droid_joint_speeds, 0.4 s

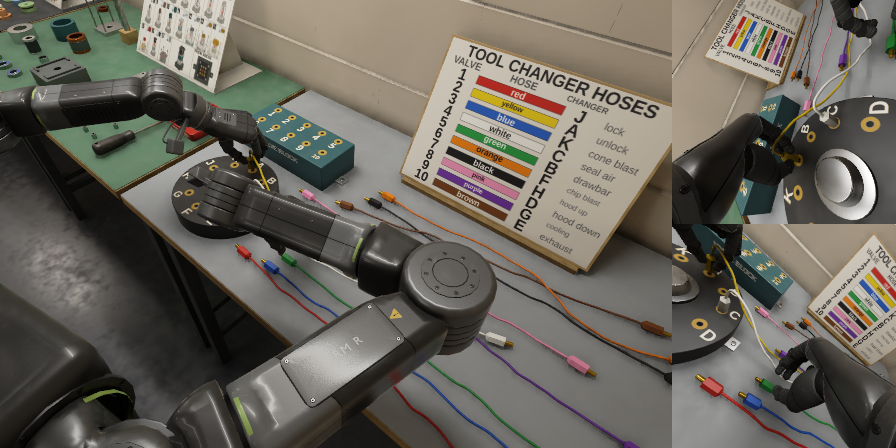R joints 97 30 -91 122 54 -96 100, 450 -71 60, 0 0 -100, 98 -18 0, 15, tips 15 32 124, 23 62 125, 6 62 126, -10 40 66, -22 39 59. L joints 93 43 -87 93 78 -47 -7, 599 124 75, 27 4 -96, -55 83 -12, 6, tips 15 -35 124, 25 -56 126, 6 -57 125, -10 -43 56, -22 -41 51. Torso joints 237. Base. Camera 53 -390 645, 60 33 -73, 49 -87 0

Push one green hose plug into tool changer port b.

[-0.04, 0.00, -0.03, 0.00, -0.06, 0.02, 0.02, 0.84, 0.000, 0.000, 0.000, 0.000, 0.000, 0.000, 0.000, 0.000, 0.000, 0.000, 0.000, 0.000, 0.000, 0.000, 0.000, -0.02, 0.00, 0.00, 0.00, -0.02, 0.02, 0.00, 1.00, 0.000, 0.000, 0.000, 0.000, 0.000, 0.000, 0.000, 0.000, 0.000, 0.000, 0.000, 0.000, 0.000, 0.000, 0.000, 0.000, 0.000, 0.000, 0.000]
